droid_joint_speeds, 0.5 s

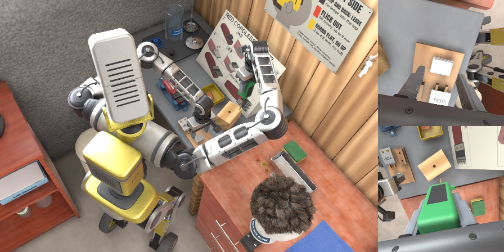R joints 132 39 -121 85 -58 92 -27, 473 -233 280, 0 0 -100, 90 -43 0, 42. L joints 99 -12 -107 90 99 -72 -18, 314 -132 59, 0 0 -100, -89 45 -1, 56. Torso joints 362. Base. Camera -422 -445 1383, 47 24 -85, 52 -85 5

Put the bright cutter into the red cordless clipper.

[0.00, 0.00, 0.00, 0.00, 0.00, 0.00, 0.00, 0.71, -0.14, -0.04, -0.12, -0.06, -0.12, 0.10, 0.02, 0.49, 0.000, 0.000, 0.000, 0.000]
